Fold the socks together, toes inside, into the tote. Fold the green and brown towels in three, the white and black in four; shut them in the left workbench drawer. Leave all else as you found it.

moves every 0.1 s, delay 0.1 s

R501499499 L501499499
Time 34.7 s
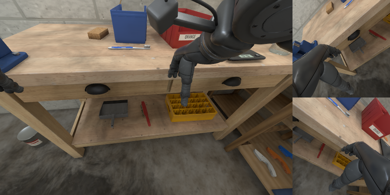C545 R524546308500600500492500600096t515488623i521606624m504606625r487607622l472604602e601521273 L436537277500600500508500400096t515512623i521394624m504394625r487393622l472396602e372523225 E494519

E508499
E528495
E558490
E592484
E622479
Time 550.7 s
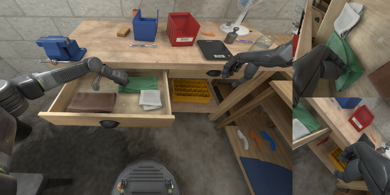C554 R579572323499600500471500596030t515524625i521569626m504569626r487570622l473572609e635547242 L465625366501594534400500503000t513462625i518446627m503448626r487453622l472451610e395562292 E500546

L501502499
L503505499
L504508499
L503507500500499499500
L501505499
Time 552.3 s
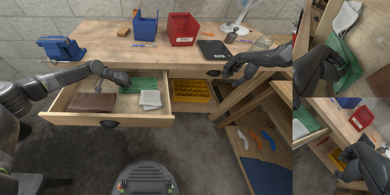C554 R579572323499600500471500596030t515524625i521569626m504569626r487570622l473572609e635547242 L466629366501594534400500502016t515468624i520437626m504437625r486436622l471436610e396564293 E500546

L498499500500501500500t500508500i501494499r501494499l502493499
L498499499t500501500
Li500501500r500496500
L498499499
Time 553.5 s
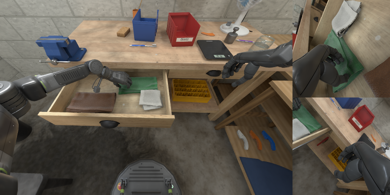C554 R579572323499600500471500596030t515524625i521569626m504569626r487570622l473572609e635547242 L464629366501594534400500503036t515479624i521428625m504427625r487427622l473425609e396564292 E500546

hold
L498496499
L497492498500500501500
L495486497
L495483496
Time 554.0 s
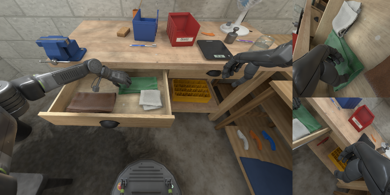C554 R579572323499600500471500596030t515524625i521569626m504569626r487570622l473572609e635547242 L463627366501594534400500503036t515479624i521428625m504427625r487427622l473425609e395563292 E500546

L494481496
L494482495
L495486496
L496489497
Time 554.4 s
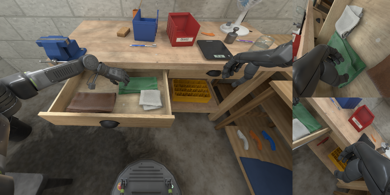C554 R579572323499600500471500596030t515524625i521569626m504569626r487570622l473572609e635547242 L461621364500594534400499503036t515479624i521428625m504427625r487427622l473425609e393560291 E500546

hold
hold
hold
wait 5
L499494497499496500500r500503500l500503500
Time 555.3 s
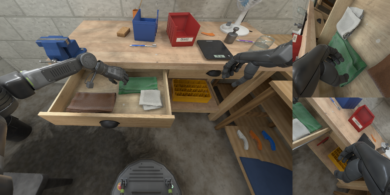C554 R579572323499600500471500596030t515524625i521569626m504569626r487570622l473572609e635547242 L461619364500594534400499503036t515479624i521428625m504427625r487427622l473425609e392559290 E500546

L499488495498492499500t500493499i500503500m500502500
L498480492496487499500t500499500i500502500r500502500l500502500
L498476490495484498500t500495500i500503500r500501500l500501500e491478494
L497473488495483499500t501486497i499508498m500504499
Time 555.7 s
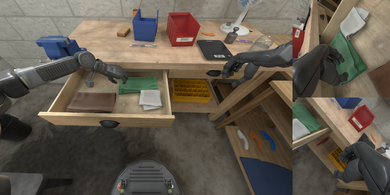C554 R579572323499600500471500596030t515524625i521569626m504569626r487570622l473572609e636547242 L460615362497595530400500491031t515476624i521430625m504429625r487430621l473428609e390556289 E500546

L497473488495483499500t500499500i500501500m500501500
L497474487494482499500t500491498i500505499m500504499
L497475487494482498500t499508502i500496501m500500501
L497475486495482497500
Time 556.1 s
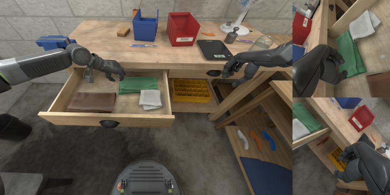C554 R579572323499600500471500596030t515524625i521569626m504569626r487570622l473572609e636547242 L459605357493597522405500468020t516468623i521434624m504432625r487430621l473428609e386547286 E500546

L497475486496482497500
L497476485497482497500m500499500
L497477484497482497500e493483489
L497476483497482496500
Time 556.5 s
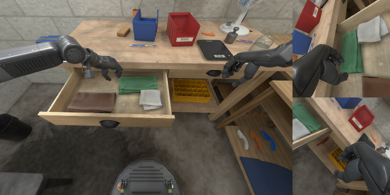C554 R579572323499600500471500596030t515524625i521569626m504569626r487570622l473572609e636547242 L458596352492598516415501447029t515475624i521431625m504431626r487430621l473428609e383541282 E500546

L496476483497482496500
L496477483496482497500
L496477483496482497500
L497477483497482497500
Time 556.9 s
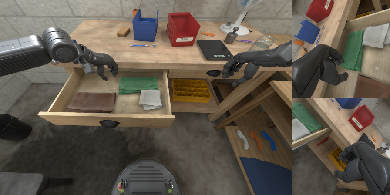C554 R579572323499600500471500596030t515524625i521569626m504569626r487570622l473572609e636547242 L457588346493599510430502428030t515475624i521431625m504431625r487430621l473428609e380536277 E500546

L496477481497482496500
L496478481497482496500
L496478480497482496500
L496479480497482497500e499487492
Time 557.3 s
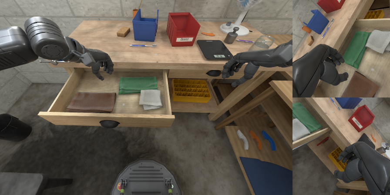C554 R579572323499600500471500596030t515524625i521569626m504569626r487570622l473572609e636547242 L456579339496600505450502414030t515475624i521431625m504431625r487430621l473428609e378533273 E500546

L497480480497482497500
L497483483497486498500
L498488487498490498500
L498493493499494499500
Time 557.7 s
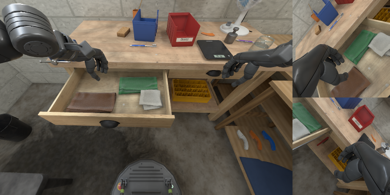C554 R579572323499600500471500596030t515524625i521569626m504569626r487570622l473572609e635547242 L454573332499600501469501405030t515475624i521431625m504431625r487430621l473428609e377528270 E500546

hold
hold
hold
L500499499 B500498497
B501493489
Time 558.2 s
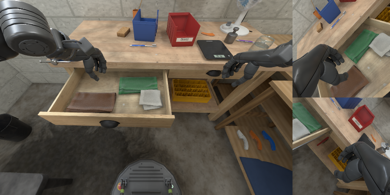C554 R579572323499600500471500596030t515524625i521569626m504569626r487570622l473572609e636547242 L454572331500600500473500404030t515475624i521431625m504431625r487430621l473428609e377528270 E500546

B503486477
B504478464
B505471452
B506464442
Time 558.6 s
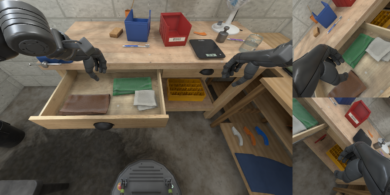C554 R580571323500600500471500596030t515524625i521569626m504569626r487570622l473572609e637547243 L455572331501600500473501404030t515475624i521431625m504431625r487430621l473428609e378528270 E500546

R502499499500500500500 B506459433
B506455426
R501499498 B507453423
B507450419
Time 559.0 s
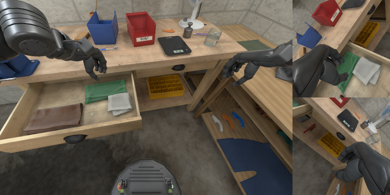C554 R579572323500600500471500596030t515524625i521569626m504569626r487570622l473572609e636546242 L455572330500600500473500404030t515475624i521431625m504431625r487430621l473428609e377528269 E500546

B507450418
B506450419
B506452422
B506456428
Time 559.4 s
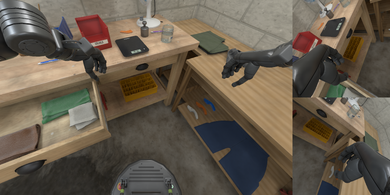C554 R579572322500600500471500596030t515524625i521569626m504569626r487570622l473572609e635547242 L454572330500600500473500404030t515475624i521431625m504431625r487430621l473428609e377528269 E500546

B506460433
B506465443
B505471453
B504479465
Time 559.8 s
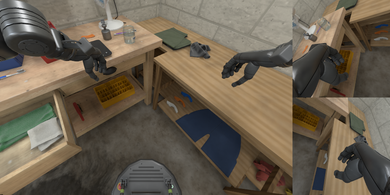C554 R579572323499600500471500596030t515524625i521569626m504569626r487570622l473572609e635547242 L454572330500600500473500404030t515475624i521431625m504431625r487430621l473428609e376528269 E500546

B502486477
B501494489
B503499493
B508501487
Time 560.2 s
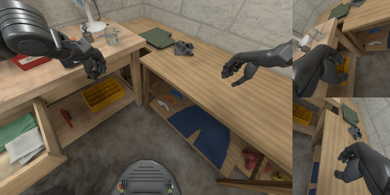C554 R579572323499600500471500596030t515524625i521569626m504569626r487570622l473572609e635546243 L454572330500600500473500404030t515475624i521431625m504431625r487430621l473428609e376528269 E500546

B516501474
B523501462
B529501452
B533501443
